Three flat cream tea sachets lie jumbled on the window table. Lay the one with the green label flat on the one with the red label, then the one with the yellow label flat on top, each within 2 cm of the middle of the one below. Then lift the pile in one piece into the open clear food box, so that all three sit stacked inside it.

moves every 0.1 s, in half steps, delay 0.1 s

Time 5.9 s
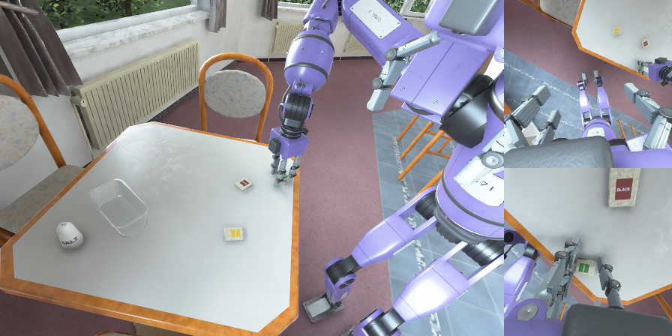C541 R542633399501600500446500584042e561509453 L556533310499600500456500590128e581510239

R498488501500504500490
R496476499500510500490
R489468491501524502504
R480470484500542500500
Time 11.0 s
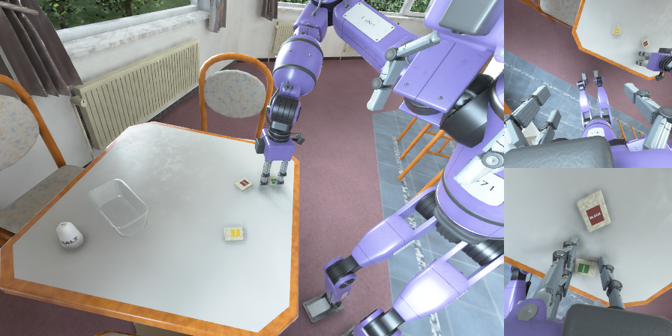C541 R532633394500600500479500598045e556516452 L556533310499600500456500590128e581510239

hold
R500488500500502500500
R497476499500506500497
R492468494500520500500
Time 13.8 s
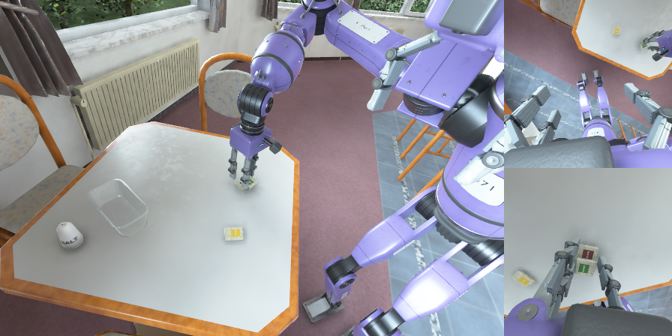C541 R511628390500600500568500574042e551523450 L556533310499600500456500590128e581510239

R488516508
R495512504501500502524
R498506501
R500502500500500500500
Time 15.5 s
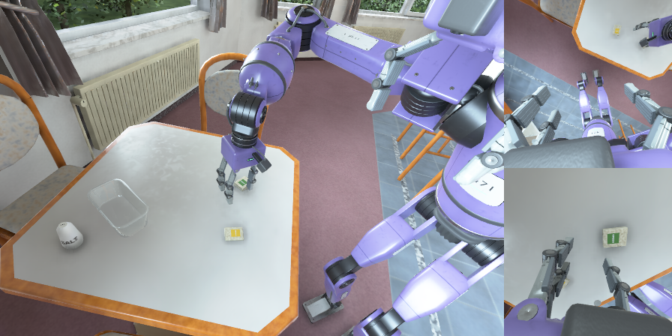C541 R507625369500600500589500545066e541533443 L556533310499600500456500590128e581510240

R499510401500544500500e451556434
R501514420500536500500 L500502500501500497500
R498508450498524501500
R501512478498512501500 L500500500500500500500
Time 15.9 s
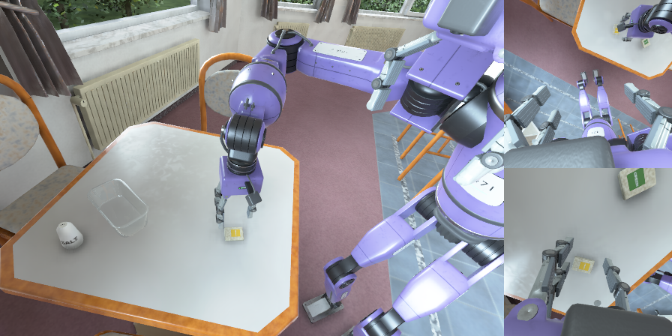C541 R507627348500600500599500517066e530546429 L556533310500600500456500590128e581510239

R500508494
R499504498500502500500
hold
hold
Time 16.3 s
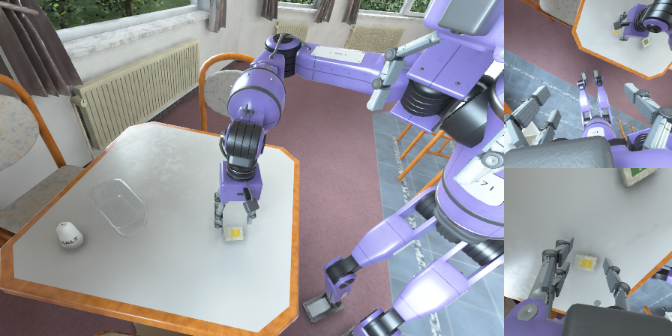C541 R507628347500600500599500512066e528548426 L556533310500600500456500590128e581510239

hold
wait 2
R500514500
R498526501500498500500
R498526501
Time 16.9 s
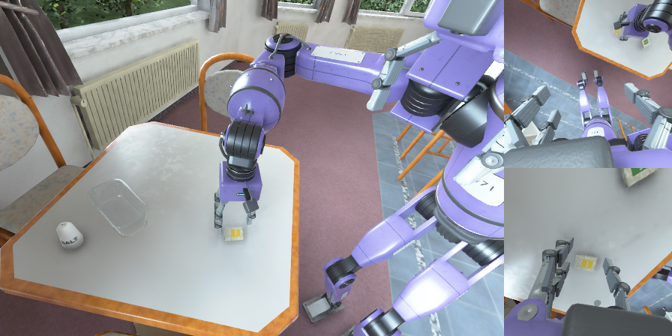C541 R507629347500600500599500513066e528549426 L556533310500600500456500590128e581510239

R500518500
L502500499
R500502500
hold
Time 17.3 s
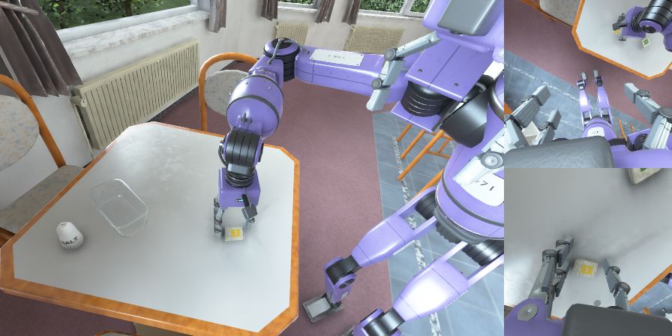C541 R507633347500600500599500513066e528551426 L556533310500600500456500590128e581510239

R500500500500500500475
hold
hold
hold
hold
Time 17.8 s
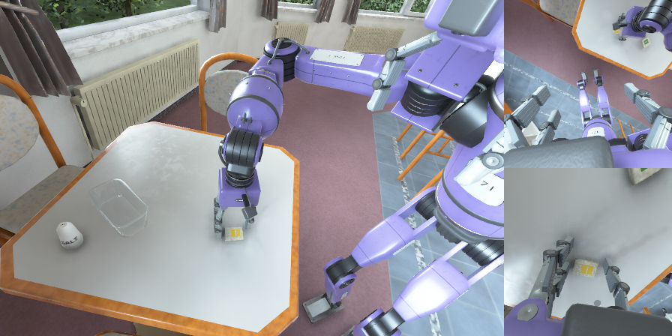C541 R506633347500600500599500513060e528551426 L556533310500600500456500590128e581510239

hold
hold
hold
hold
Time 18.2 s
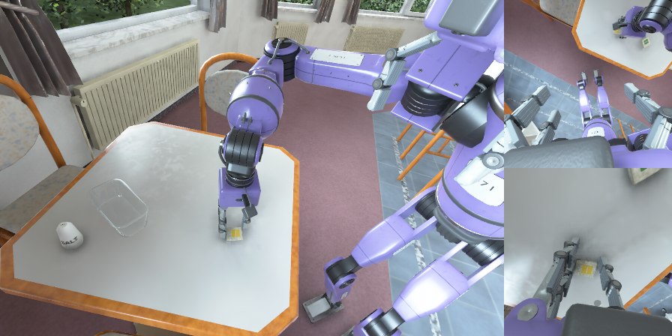C541 R507633347500600500599500513044e528551426 L556533310500600500456500590128e581510239

R498488501500500500497
R499476504500496500500
R505466522500484500500
R513466544500472500500
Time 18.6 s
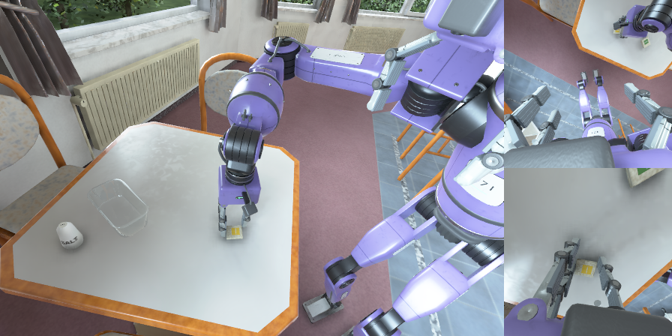C541 R506630347500600500599500515043e529549426 L556533310500600500456500590128e581510239

R520472571498460501500
R523484589498450501500
R527492599500448500500
R526498597502448499500
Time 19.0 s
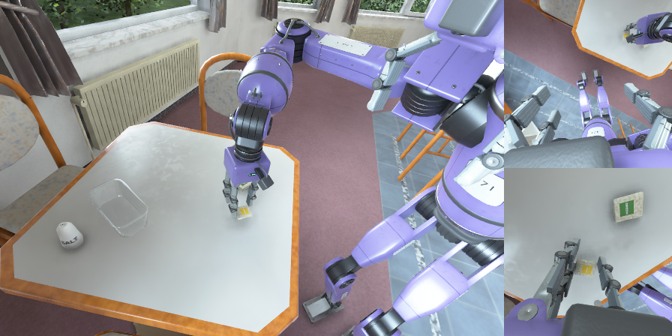C541 R510625362499600499591501542043e536539438 L556533310500600500456500590128e581510239

R523500583501456497500
R517500564499466498500
R509500539500478500500
R504500520502488499500
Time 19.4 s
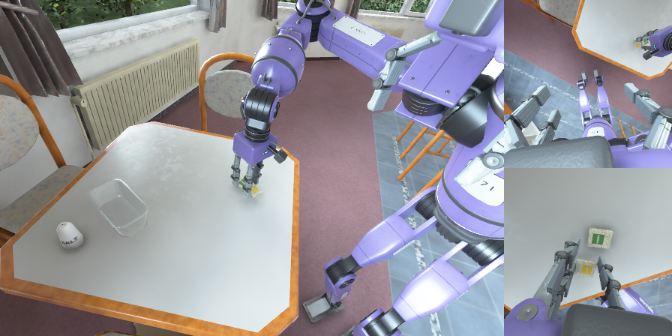C541 R515624380500600499572501570043e548526448 L556533310500600500456500590128e581510239

R501500508
hold
R501500502500500500500
hold
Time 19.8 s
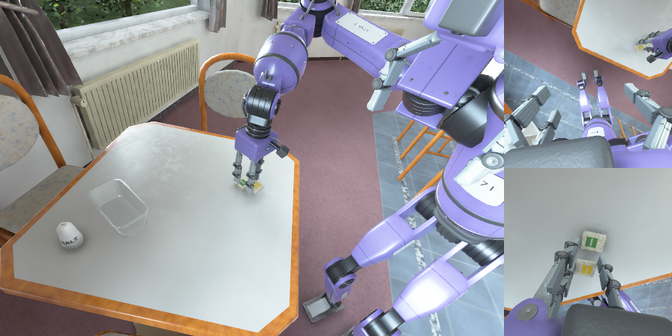C541 R516624382500600500568500573043e549524449 L556533310500600500456500590128e581510239

hold
hold
R487504513
R475506527
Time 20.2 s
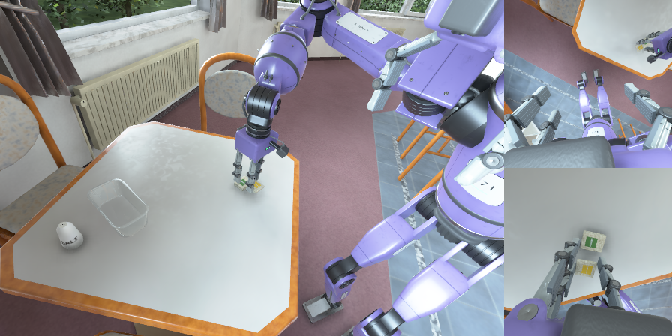C541 R516624383500600500568500574042e549524449 L556533310500600500456500590128e581510239

R468510538
R468512538
R474514530
R483514518
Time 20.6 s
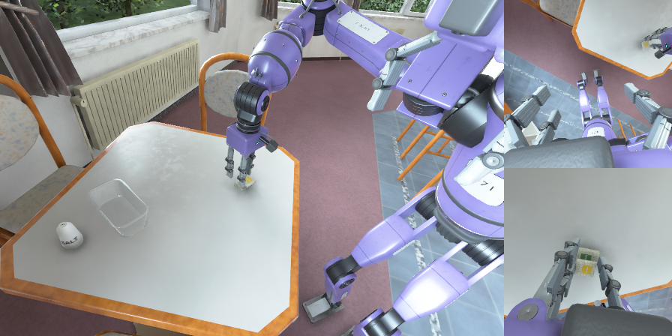C541 R509627390500600500568500573043e551523450 L556533310500600500456500590128e581510239

R492514509
R497512503500500500523
hold
hold
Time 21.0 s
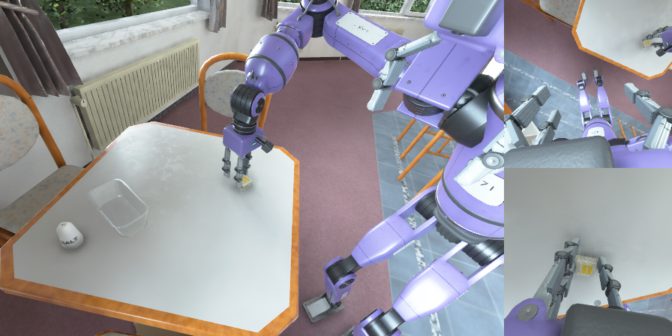C541 R508629392501600500568500573043e550524450 L556533310500600500456500590128e581510239

hold
hold
R500500500
hold
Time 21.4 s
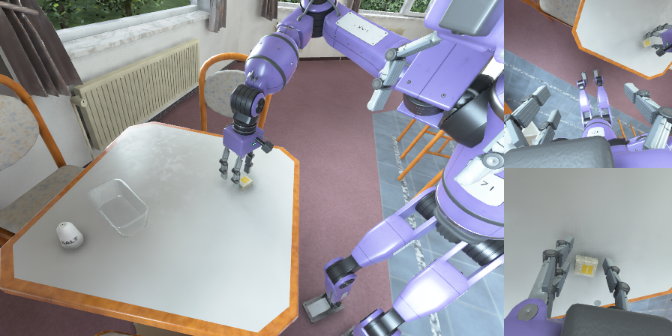C541 R508629392500600500568500573066e550524450 L556533310500600500456500590128e581510239

hold
R502508499500498500500
R502518499
R502518499
R500512500
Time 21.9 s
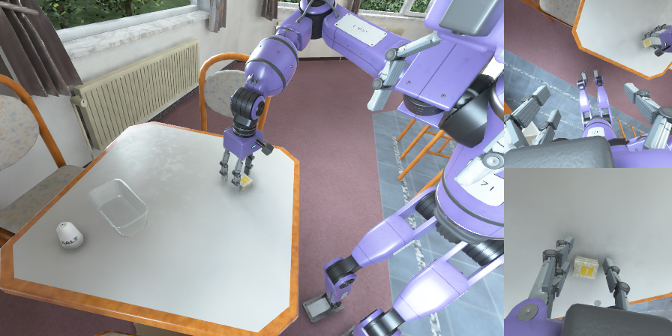C541 R508632392500600500567500574066e550525450 L556533310500600500456500590128e581510239

R500506500
R500504500 L500500500
hold
R500500500500500500476
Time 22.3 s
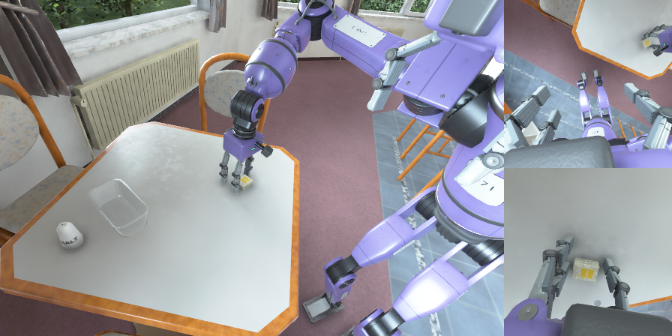C541 R508633392500600500567500574066e549526450 L556533310500600500456500590128e581510239

hold
hold
hold
hold
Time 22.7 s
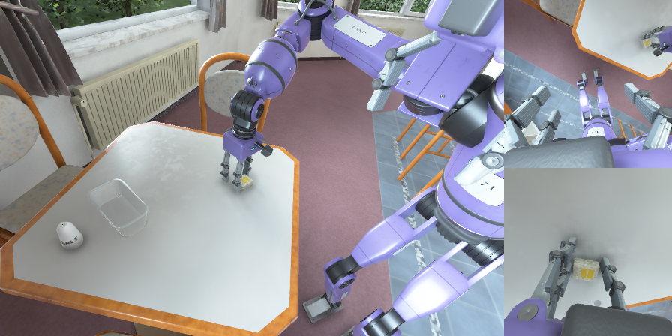C541 R508633392500600500567500574049e549526450 L556533310500600500456500590128e581510239

hold
hold
R500500500500500500491
hold
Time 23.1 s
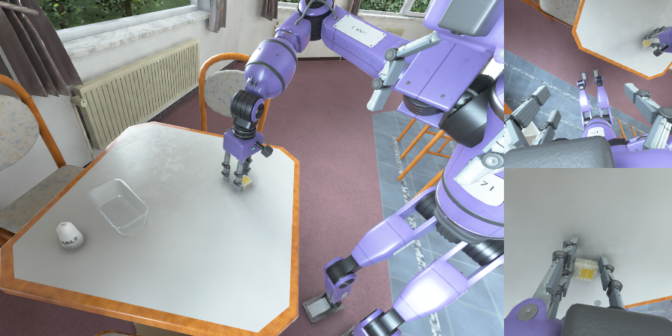C541 R508633392500600500567500574046e549526450 L556533310500600500456500590128e581510239

hold
R500500500500500500504
hold
hold
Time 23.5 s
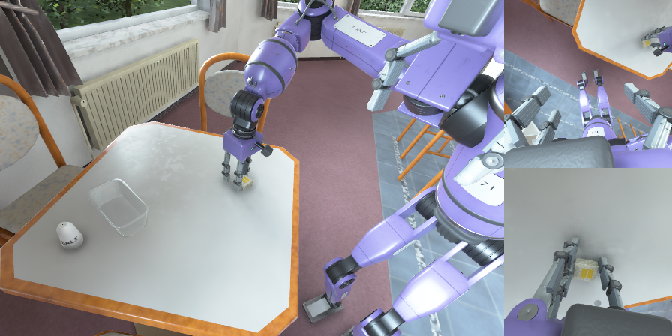C541 R508633392500600500567500574045e549526450 L556533310500600500456500590128e581510239

R497488499500502500500
R492474496500506500500
R477464487500520500500
R458460476500536500500
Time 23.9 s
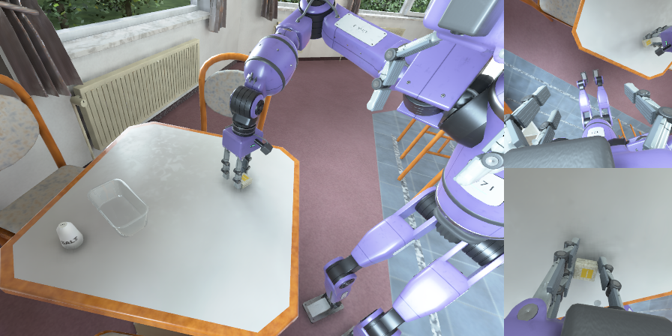C541 R507629391500600500570500571044e550525450 L556533310500600500456500590128e581510239

R437462464500550500500
R422466456500558500500e457536466
R415472453502562499500e453536459
R414476451501562502500e449538449
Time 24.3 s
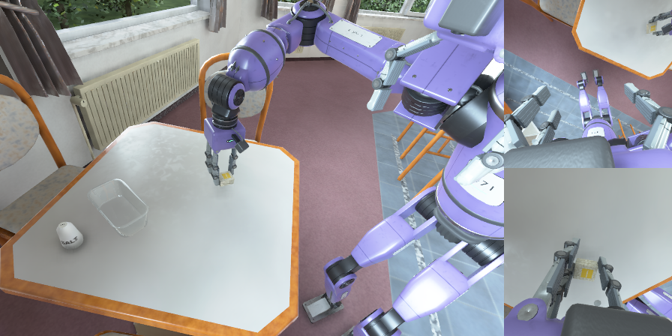C541 R492621384501600500592500539044e544530446 L556533310500600500456500590128e581510239

R414480451501562502500e450542445
R414480451501562502500
R412482451501562502500
R412486451501562502500
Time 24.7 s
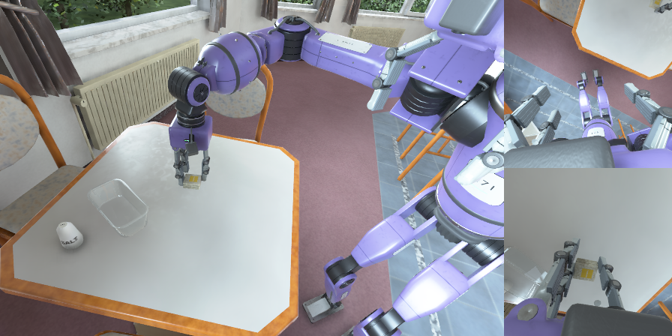C541 R473616373501600499600499492044e533538433 L556533310500600500456500590128e581510239

R412488451503562501500
R412490451503562501500
R412492451501562504500
R417496454501560504500
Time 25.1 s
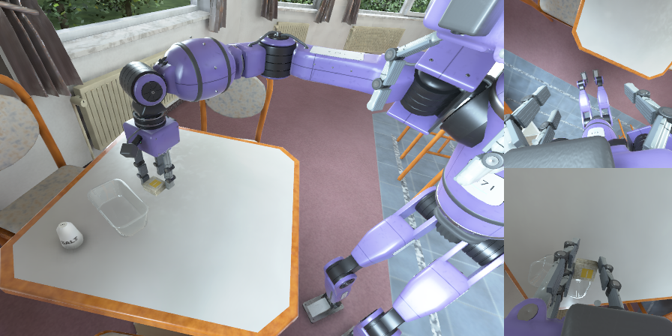C541 R454613362502600500585498447044e522546414 L556533310500600500456500590128e581510239

R436498466501548504500
R454502477501534504500e488522432
R465504484501526504500e496544436
R478514491503520501500e503548444
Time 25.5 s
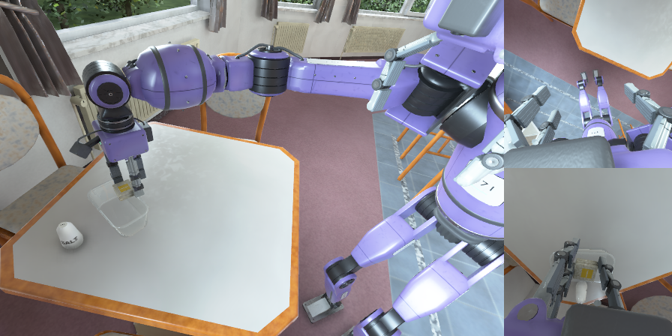C541 R441612355500600499563499422044e517549394 L556533310500600500456500590128e581510239

R489520497503514501500e501532466
R496516501e499520485
R497506503
R499502503500500500500
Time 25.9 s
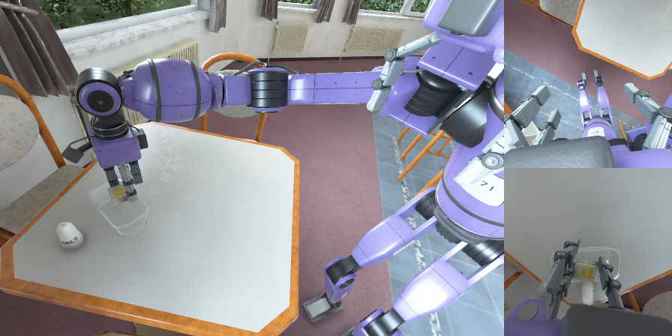C541 R439615354500600500556500417044e517556385 L556533310500600500456500590128e581510239

hold
hold
R500502500
R500514500
R500530500
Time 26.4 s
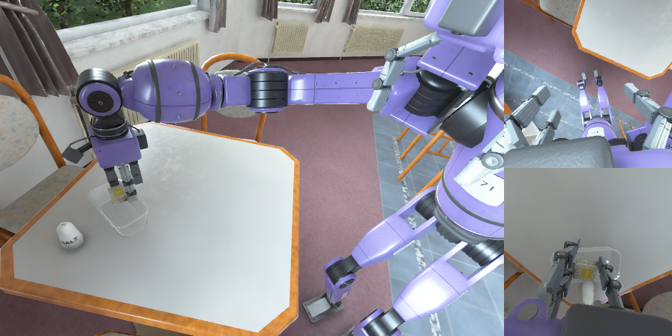C541 R439615354500600500556500417044e517556385 L556533310500600500456500590128e581510239

R500548500
R499558498
R497554499
R499542498
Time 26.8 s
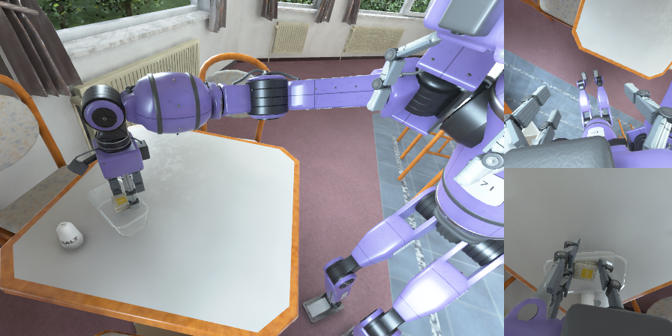C541 R439625354500600500556500417044e518560382 L556533310500600500456500590128e581510239

R500528500
R500518500501500502518
R500508500
R500506500
